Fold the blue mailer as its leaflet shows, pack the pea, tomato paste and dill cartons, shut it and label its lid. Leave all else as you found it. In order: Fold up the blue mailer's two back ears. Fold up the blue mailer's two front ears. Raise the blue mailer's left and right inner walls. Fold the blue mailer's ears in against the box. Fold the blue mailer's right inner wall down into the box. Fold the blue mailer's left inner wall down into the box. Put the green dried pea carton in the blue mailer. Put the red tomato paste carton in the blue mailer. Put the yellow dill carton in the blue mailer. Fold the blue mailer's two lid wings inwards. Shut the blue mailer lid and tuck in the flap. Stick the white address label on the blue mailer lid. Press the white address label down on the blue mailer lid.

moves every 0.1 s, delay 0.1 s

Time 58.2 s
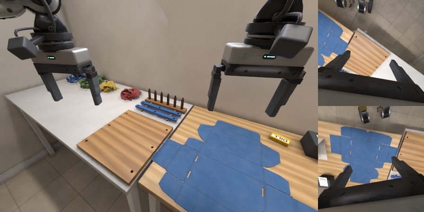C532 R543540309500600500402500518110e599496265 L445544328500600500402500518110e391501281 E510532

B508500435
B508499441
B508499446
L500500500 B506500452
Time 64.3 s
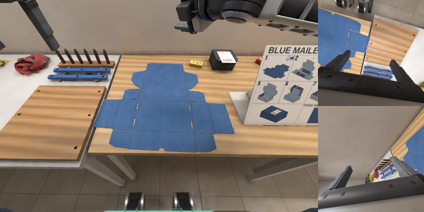C552 R508533364452531582533593484110e601525293 L428537320500600500400500501110e384494264 E500552

R519537486465525525500e502509499
R521536484467527523500e503508498
R522534483469528521500e504510498
R523532481471528519500
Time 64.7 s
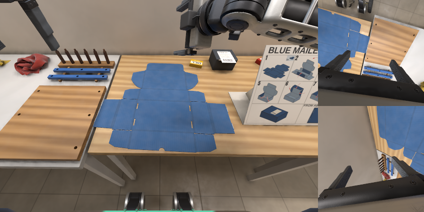C552 R516549358466557575483575436110e602529292 L428537320500600500400500500110e384494264 E500552

R524531479472528517500
R524528479474529515500
R523525478476529512500
R522523477478528510500
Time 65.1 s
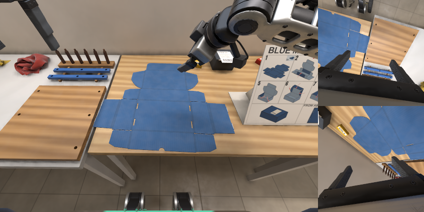C552 R526562348479578559438536430110e604533290 L428537320500600500400500501110e384494264 E500552

R522520477480527508500
R521517477482526507500
R519515477483524505500
R518513478485523503500e503507496
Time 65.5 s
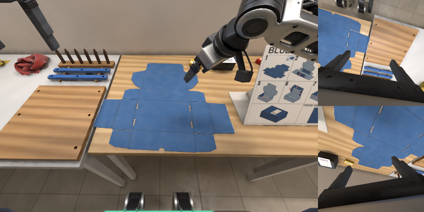C552 R536570338489591541411509454110e607535287 L428537320500600500400500501110e384494264 E500552

R516510480487521502500e503508496
R514509481488519502500
R513507482489517501500
R511506484490515500500
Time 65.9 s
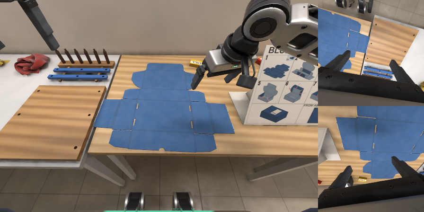C552 R543574329495597524401499483110e609538285 L428537320500600500400500500110e384494264 E500552

R509505486492513499500
R508504488494511499500
R507502490495508499500
R505501493496506500500e501504498
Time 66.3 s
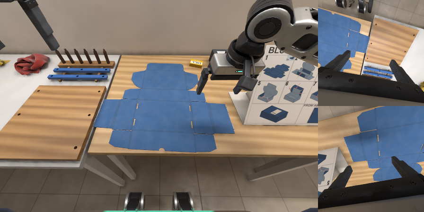C552 R546576323500599514400499502110e610538284 L428537320500600500400500501110e384494264 E500552

R503501496497504500500
R502501498
R501500499500501500500
hold
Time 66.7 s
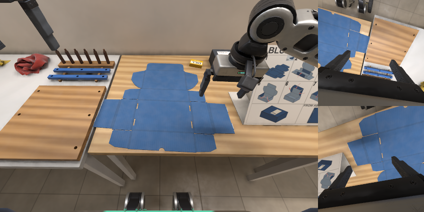C552 R548577321500599510400500507110e610539283 L428537320500600500400500501110e384494264 E500552

hold
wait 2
L503501500500500499500
L507502499499499496500
L512504498498498494500
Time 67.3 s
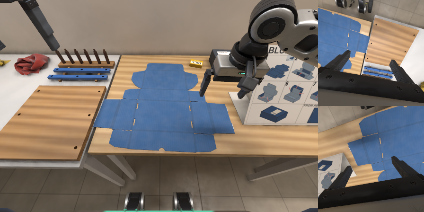C552 R548577321500599511400500507110e610539283 L429537320501600500400501500110e384494264 E500552

L517505498497497491500
L523506497496496489500e500501502
L527506496496495487500e500501502
L531504494494493485500e499503502
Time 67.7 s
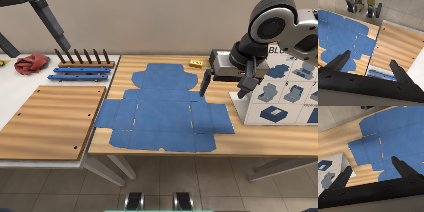C552 R548577321500599511400500507110e610539283 L437540318516599495401515495110e384495265 E500552

L535503494492491482500e499505504
L538500494491490480500e499506504
L540497494489488479500e498507504
L542493494486486477500e499508505
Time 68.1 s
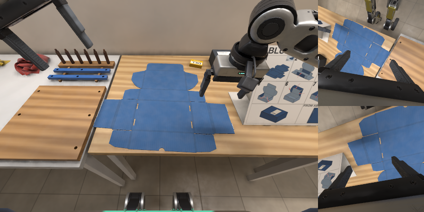C552 R548577321500599511400500507110e610539283 L453540316543589488411540478110e383498267 E500552

L543488496483483476500e499508505
L542484499480481476500e498509505
L540480503477479475500e498509505
L536478509474477475500e498510505
